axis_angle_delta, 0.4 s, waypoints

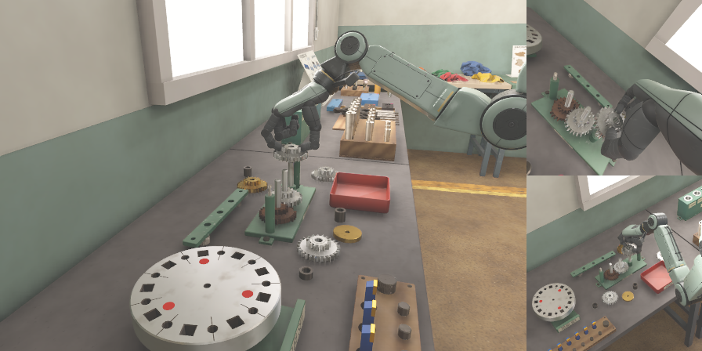R 640 -40 125, 2 10 -100, 96 28 5, 22, tips 22 28 130, 22 84 131, 8 54 76, -14 51 67. Base. Camera 417 767 395, 32 -87 -37, -94 -34 -1

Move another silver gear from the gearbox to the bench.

position: 3.1 -6.9 1.9; rotation: 0.23 0.97 0.09 0.2; gripper: 0.7; thumb: 0.2 2.1 -0.8; index: 0.4 -1.9 -0.9; middle: 0.0 -0.1 0.1; ring: 0.0 0.0 0.0
base: 0.0 0.0 0.0
